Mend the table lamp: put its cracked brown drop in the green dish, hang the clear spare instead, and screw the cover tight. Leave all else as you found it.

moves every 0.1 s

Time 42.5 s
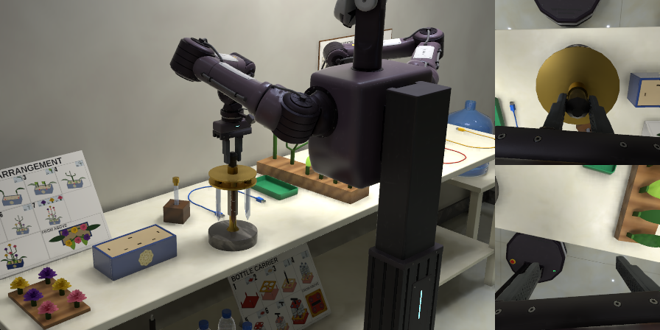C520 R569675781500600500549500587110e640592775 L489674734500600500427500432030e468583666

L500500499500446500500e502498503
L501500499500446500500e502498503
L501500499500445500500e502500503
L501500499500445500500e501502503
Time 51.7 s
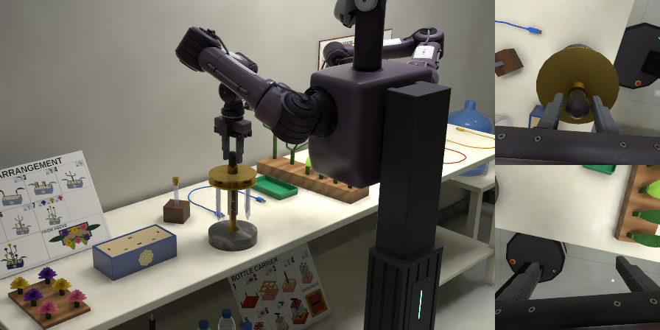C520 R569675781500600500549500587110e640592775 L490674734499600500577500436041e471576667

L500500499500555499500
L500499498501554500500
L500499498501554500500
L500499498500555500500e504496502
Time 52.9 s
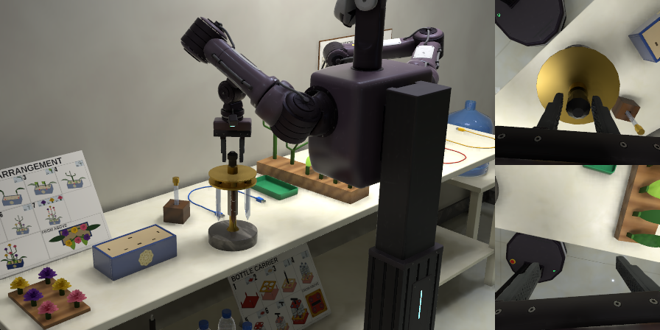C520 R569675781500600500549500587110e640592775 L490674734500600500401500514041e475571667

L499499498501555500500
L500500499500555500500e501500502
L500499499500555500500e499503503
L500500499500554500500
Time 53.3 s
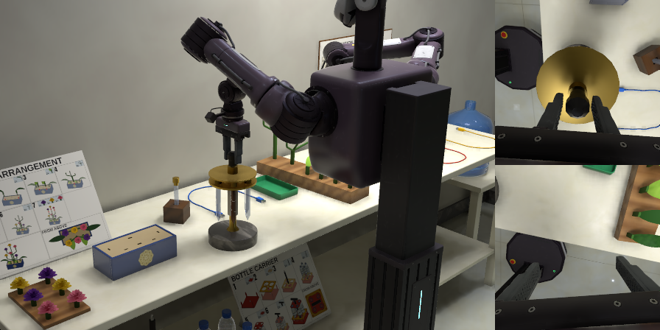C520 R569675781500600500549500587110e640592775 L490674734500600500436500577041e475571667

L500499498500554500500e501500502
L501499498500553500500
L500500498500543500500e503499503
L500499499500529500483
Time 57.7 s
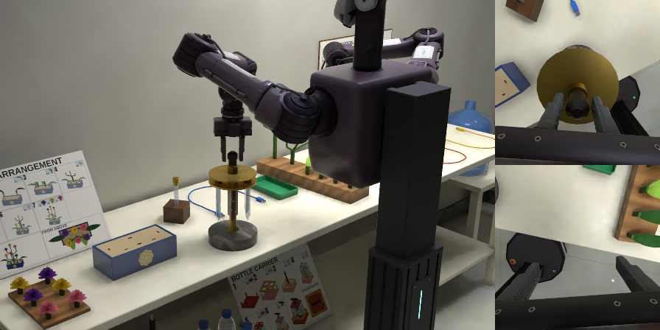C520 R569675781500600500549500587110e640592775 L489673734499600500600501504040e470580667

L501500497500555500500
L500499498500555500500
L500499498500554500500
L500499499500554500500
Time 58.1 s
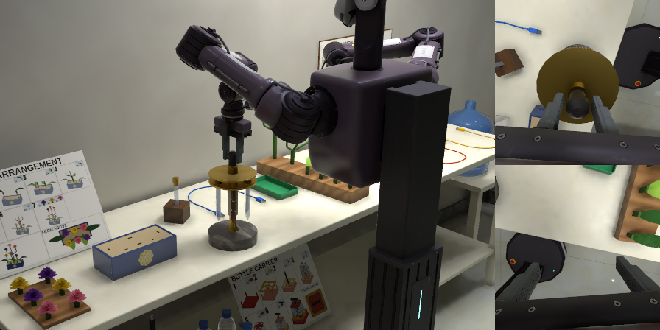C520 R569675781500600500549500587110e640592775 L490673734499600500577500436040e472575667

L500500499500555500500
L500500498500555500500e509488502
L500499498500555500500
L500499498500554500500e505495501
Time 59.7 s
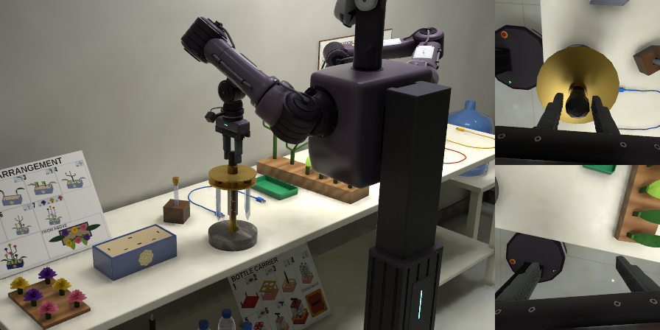C520 R569675781500600500549500587110e640592775 L490673734500600500444501583040e475571667

L500499499500555500500e501500502
L500499498500553500500
L500500498500543500500
L500499498500529500483
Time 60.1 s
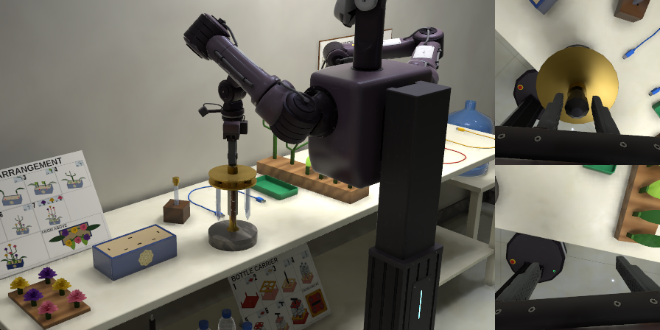C520 R569675781500600500549500587110e640592775 L490673734500600499511501599040e477569667

L500500498500505499500
L500499499500482500500
L500500499500462500500
L500499499501451500500
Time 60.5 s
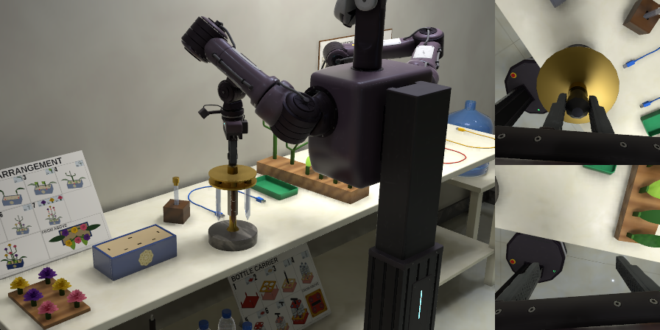C520 R569675781500600500549500587110e640592775 L490673734500600499476501597031e475570667

L500499499500446500500
L500499499500445500500
L500499499500445500490
L500499499500445500500
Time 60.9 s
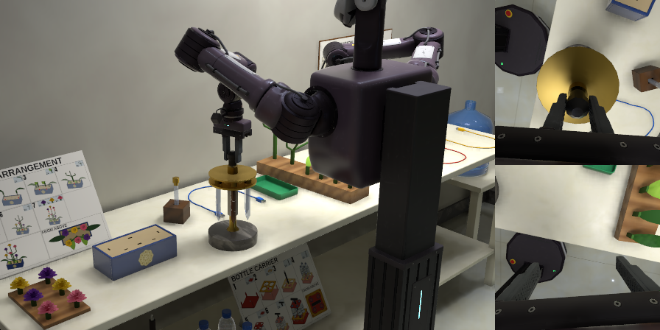C520 R569675781500600500549500587110e640592775 L490673734501600500412501548031e471576666

L500499499500445500500
L500499499500446500500
L500499499500446500500e497507501
L500499499500445500500e501500502
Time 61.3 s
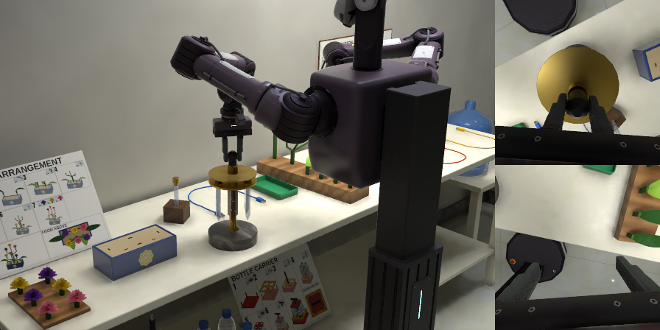C520 R569675781500600500549500587110e640592775 L490673734501600500405501468030e468581666

L500499499500445500500
L500499499500445500500e502499502
L500499499500445500500
L500499499500446500500e502499503
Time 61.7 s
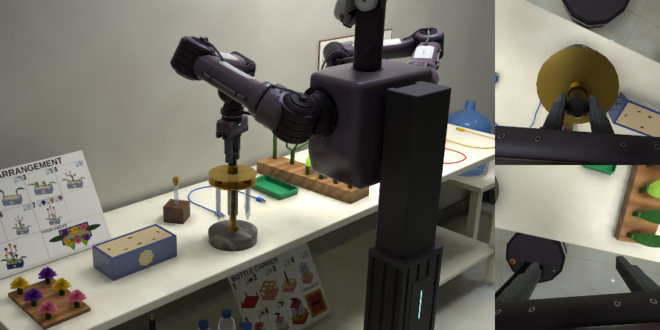C520 R569675781500600500549500587110e640592775 L489673734500600501460501408030e468582666

L500499499500446500500e502498503
L500499499500445500500e501501503
L500499499500445500500e502500503
L500499499500445500500e502499503
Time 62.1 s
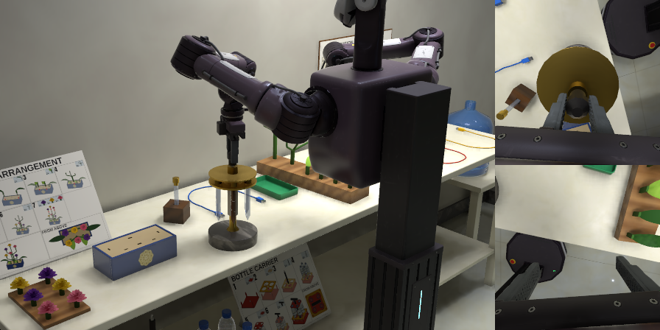C520 R569675781500600500549500587110e640592775 L489673734500600501531501405030e468581666

L500499499500446500500e503498503
L500499499500446500500
L500498499500445500500e502499503
L500498499500445500500e502498503
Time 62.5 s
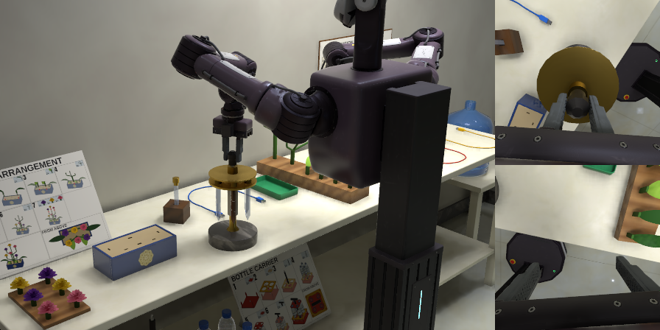C520 R569675781500600500549500587110e640592775 L489673734499600500591501459031e469581666

L500498499500446500500e503497503
L500498499500446499500e501500502
L500498499500445500500
L500499499500447500500
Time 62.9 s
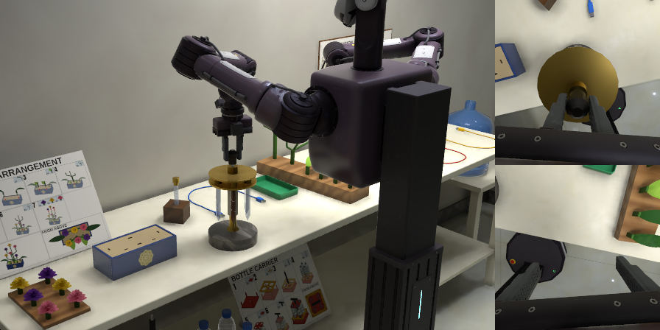C520 R569675781500600500549500587110e640592775 L489673734500600499587501549030e468581666

L500499498500457500500e497508501
L500499498501469500500e496510500
L501499499501483500500
hold
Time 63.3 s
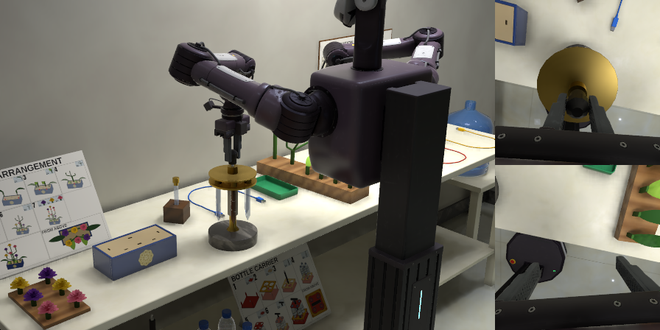C520 R569675781500600500549500587110e640592775 L490672734500600500563500578030e467585666

hold
hold
R494498495500500500460e491493501 L500494498
R486497490500500500460e482484501 L500487498
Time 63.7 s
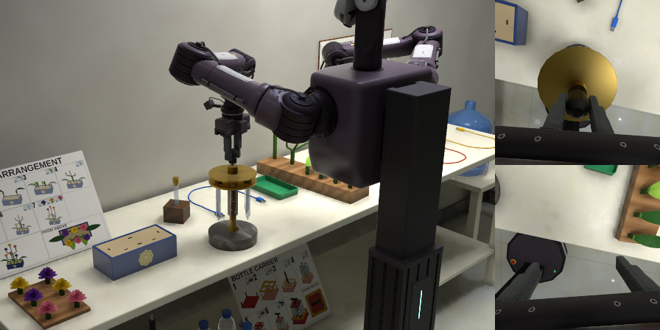C520 R567675780500600500549500587110e639591775 L490671734500600500562500578030e467585666

R473496482500500500460e469477502 L500481498e504489499
R462494476e459478503 L498478496e506482497
R456493473500500500460e453484503 L491480487e504479488
R454493472500500500460e451489501 L483485477e501478477
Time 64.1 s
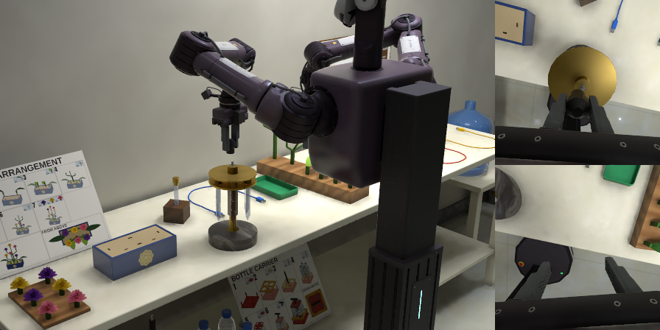C520 R550672770500600500549500587071e623582776 L487663731500600500563500578030e468578662

R453493471500500501471e450492498 L476491467e496483467
R453493470500500501500e450494495 L472496460e491494461
R454493471e450496491 L470498457e488503459
R454494471e450497488 L469499457e490506459
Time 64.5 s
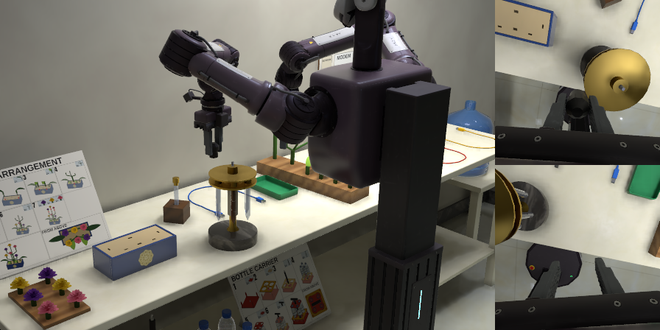C520 R532670759500600500550500587050e602579773 L476661716500600500563500578030e465574644

R454494472e451498484 L469499458e492507460
R455493472 L470499458e495509461
R455493473 L471499458
R455493473 L472499459
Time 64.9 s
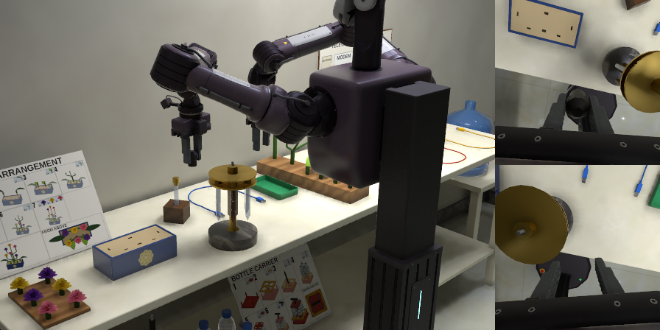C520 R509667745500600500550500587050e581578765 L461661695501600500563499578030e462579624

R456494473 L473499461
R459495475 L475499465e504506473
R467498480 L482498475e506498483
R478502486 L490498486e504497492
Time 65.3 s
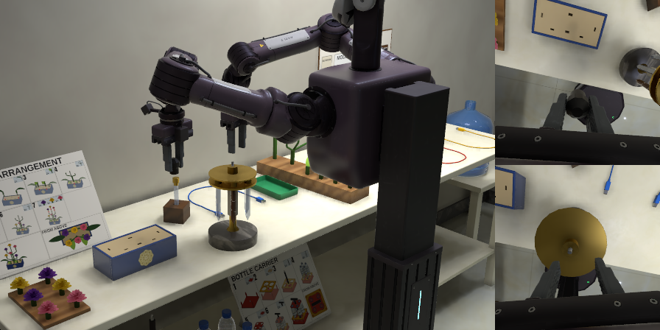C520 R492666735500600500550500587050e565579753 L451661682501600500563499578030e464583611

R489507493 L497498494
R496510498 L501498499
R500507500
hold
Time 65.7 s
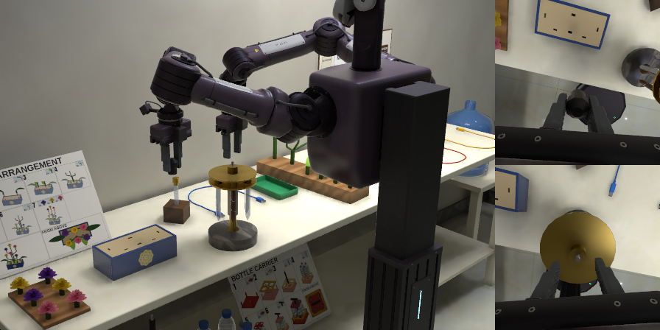C520 R489669734500600500550500587050e561582750 L450661681500600500563500578030e464582610

hold
hold
hold
hold
R502499501 L503499501
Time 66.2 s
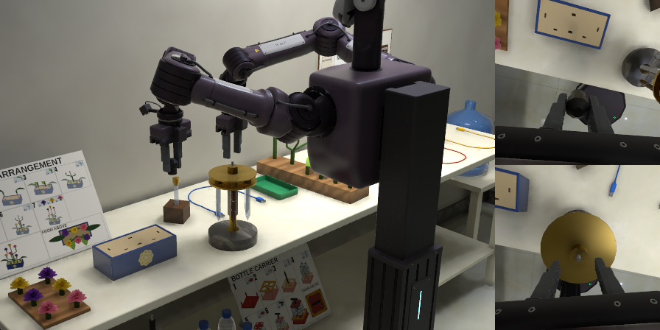C520 R489669734500600500550500587050e561582750 L450661681500600500563500578030e464583610

hold
hold
hold
R502504500
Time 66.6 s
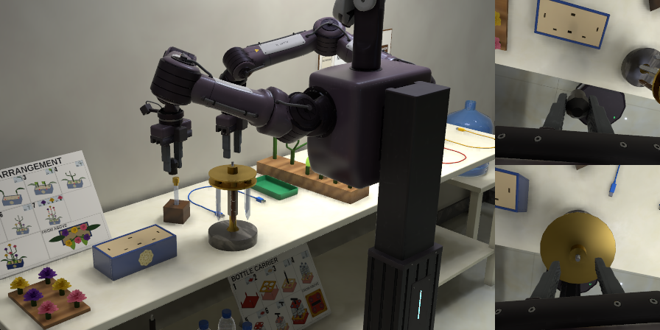C520 R489669734500600500550500587050e561582750 L451661681500600500563500578030e464582610

R502509500
R502516500e495507498
R502520500
R501520500
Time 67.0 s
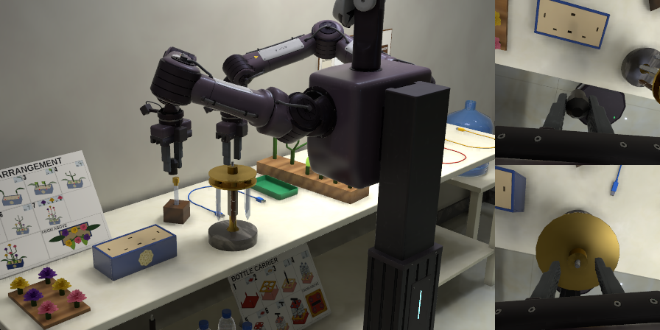C520 R489676734500600500550500587050e560585750 L451661681500600500563500578030e464583610

R501516500
R502512499 L502499500
R502510499
R502505500
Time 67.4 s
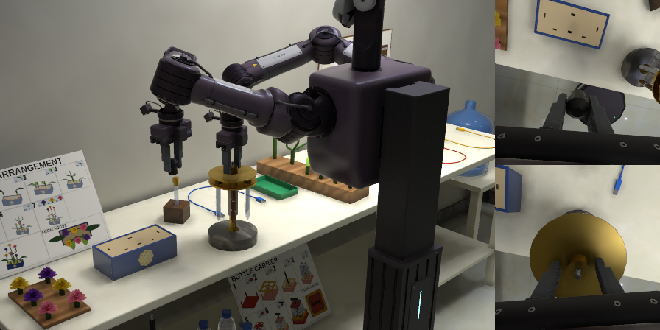C520 R489681734500600500550500587050e559588751 L451661681500600500562500578030e464583610

hold
R502499500500500500472
hold
hold
hold
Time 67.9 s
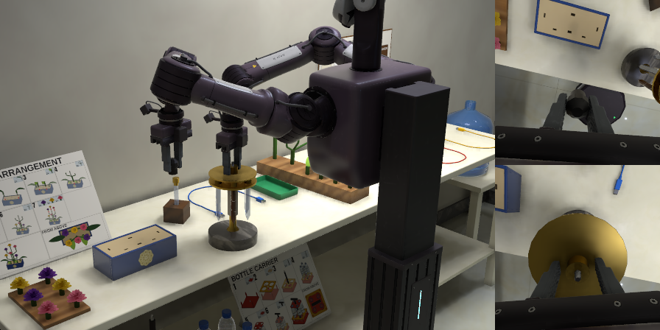C520 R489682734500600500550500587044e559589751 L451661681500600500563500578030e464583610

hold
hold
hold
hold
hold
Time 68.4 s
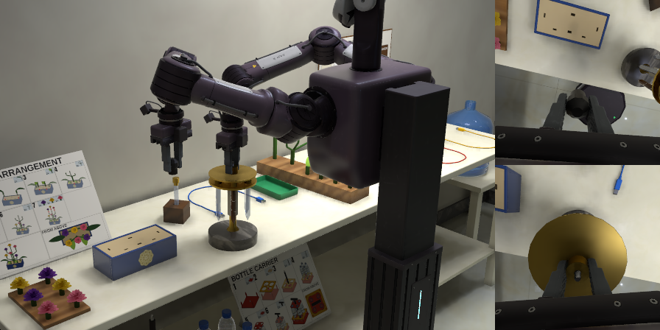C520 R489682734500600500550500587029e559589751 L451661681500600500563500578030e464583610

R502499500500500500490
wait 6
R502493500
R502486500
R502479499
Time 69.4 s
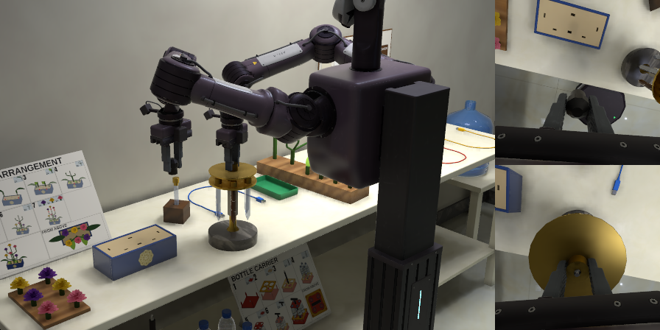C520 R489680734500600500550500587030e559587751 L451661681500600500563500578030e464583610

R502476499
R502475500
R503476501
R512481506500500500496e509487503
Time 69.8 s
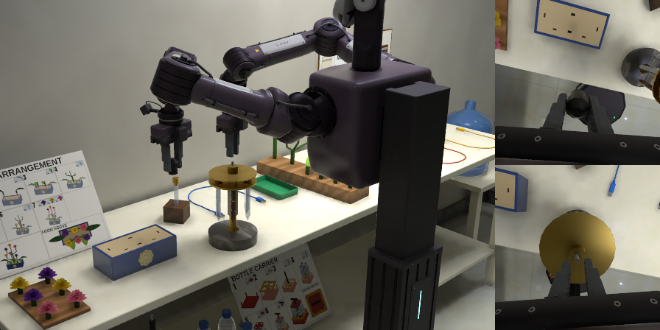C520 R490668734500600500550500587019e561582750 L451661681500600500563500578030e464583610

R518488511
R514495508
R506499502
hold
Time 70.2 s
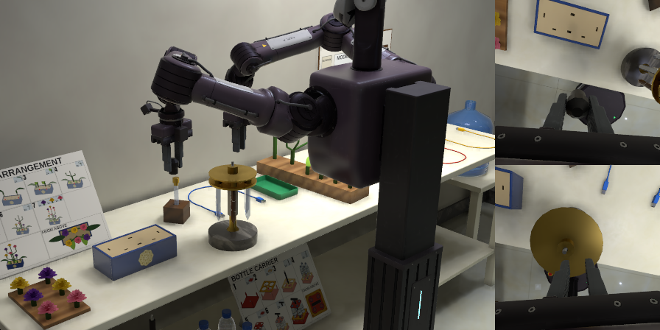C520 R494666737500600500550500587022e566579754 L451661682500600500563500578030e464582610

hold
R502499500500500500528
hold
hold
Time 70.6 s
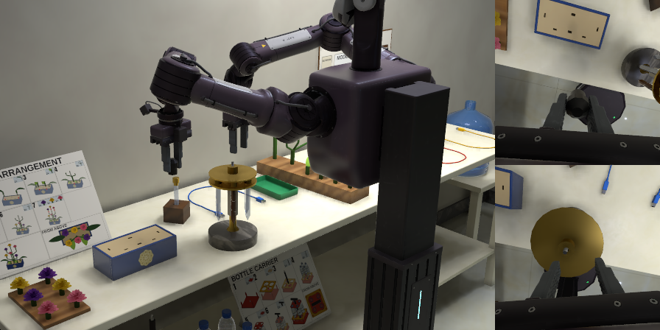C520 R494666737500600500550500587050e566579754 L450661681500600500562500578030e464582610

hold
R498501497
R492503493
R489510491
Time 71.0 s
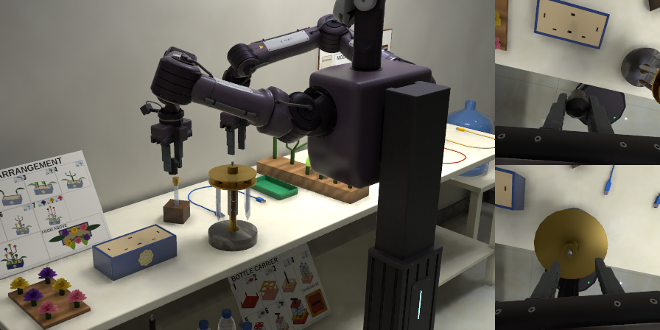C520 R492667736500600500550500587050e564580752 L451661681500600500563500578030e464582610

R490520493
R495525496
R499525498
R501522500
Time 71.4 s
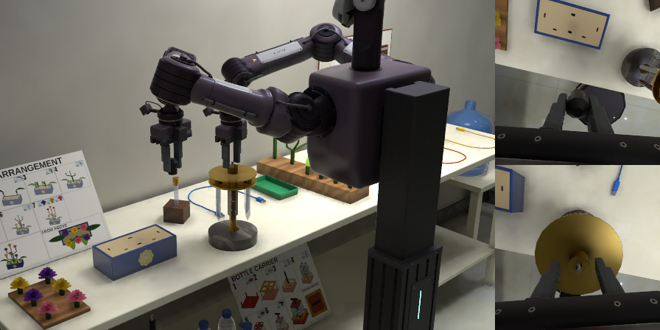C520 R489678734500600500550500587050e559586750 L451661681500600500563500578030e464582610

R503518500
R502511499
hold
hold
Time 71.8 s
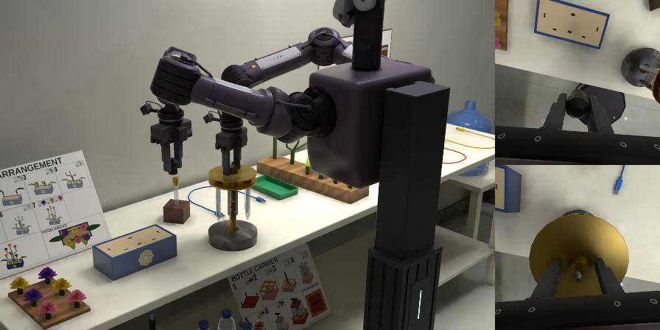C520 R489682734500600500550500587050e559589751 L451661681500600500563500578030e464582610

R502499500500500501472
hold
R502500500500500500500
hold
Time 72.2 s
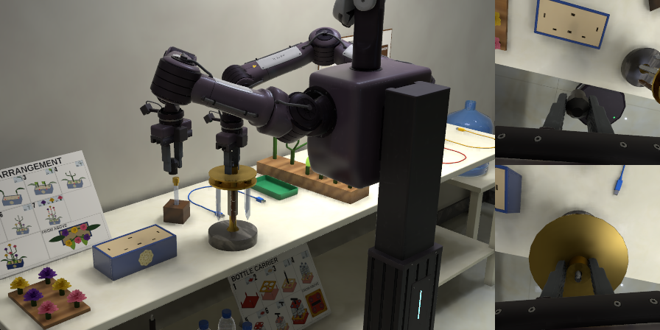C520 R489682734500600500550500587029e559589751 L451661681500600500563500578030e464582610

hold
hold
hold
R502499500
R502499500500500500490
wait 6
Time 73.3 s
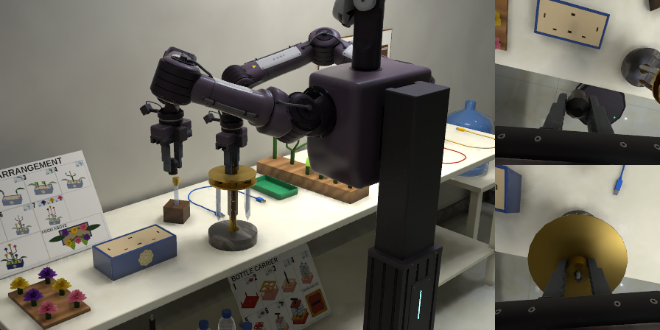C520 R489682734500600500550500587029e559589751 L451661681500600500563500578030e464582610

R502493500
R502485500e500491496
R502479499e501487495
R502476499
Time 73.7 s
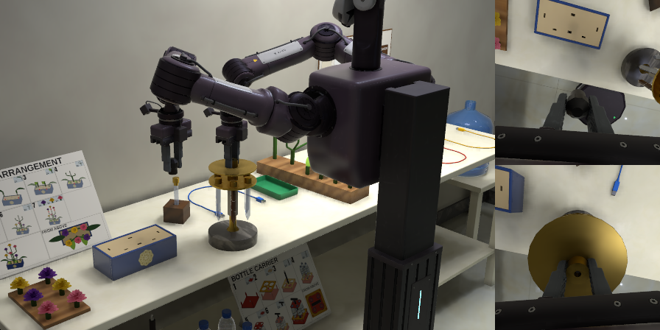C520 R489676734500600500550500587029e560586751 L451661681500600500563500578030e464582610

R502474500
R503474501
R512480507
R523487513
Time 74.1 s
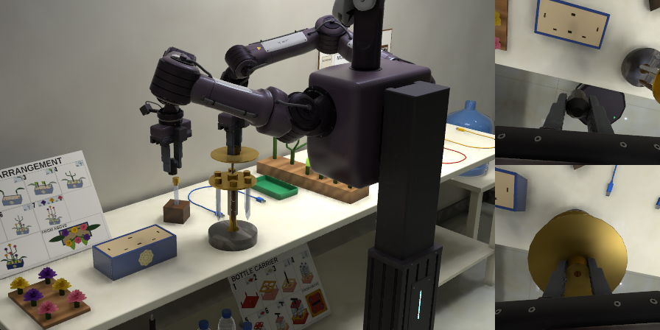C520 R491668735500600500550500587029e563581751 L450661681500600500563500578030e464582610

R535494521e528492523
R543499527e535494527
R546501529e538498528
R546501528e539499524
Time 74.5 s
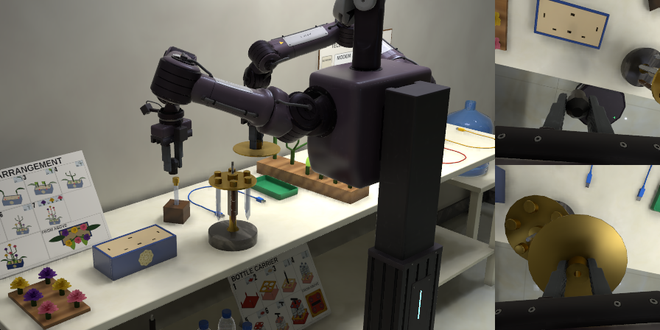C520 R510667748499600500550500587029e578578764 L451661682500600500563500578030e464582610

R544503526e537501520
R539509523e533504517
R530523518e522511514
R521538512e510519512
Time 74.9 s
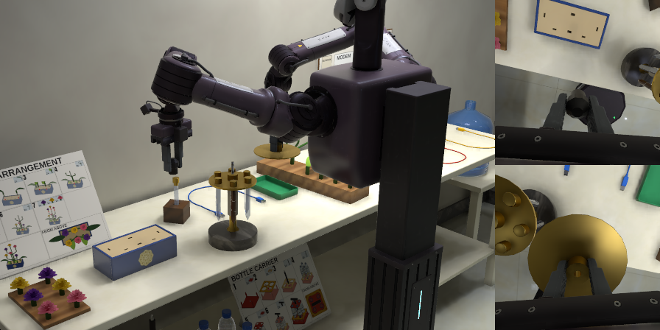C520 R525675757500600500549500587029e593580772 L451661681500600500563500578030e464582610

R512547507e499523509
R505550503e490526506
R502551500e486528504
R502551499e487528503
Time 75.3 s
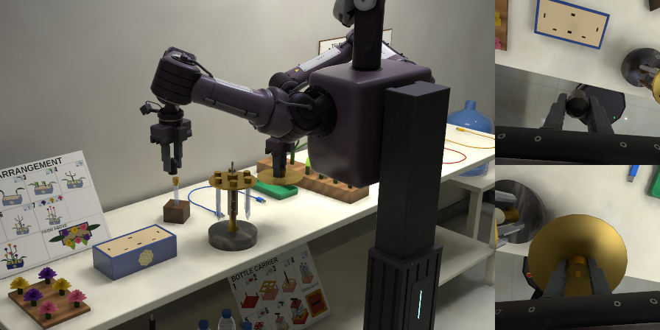C520 R526697758500600500549500587029e591591775 L450661681500600500563500578030e464582610

R502551499e486530501
R502551500e486531500
R501551500
R501549500e491541499
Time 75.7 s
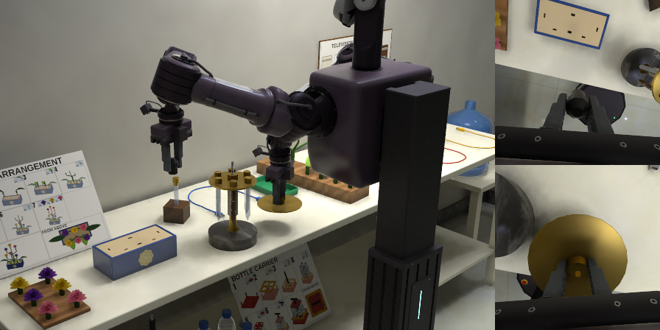C520 R527721759500600500549500587029e585605775 L451661681500600500563500578030e464582610

R501544499e498546499
R501537500e498537497
R502526500
R501515499
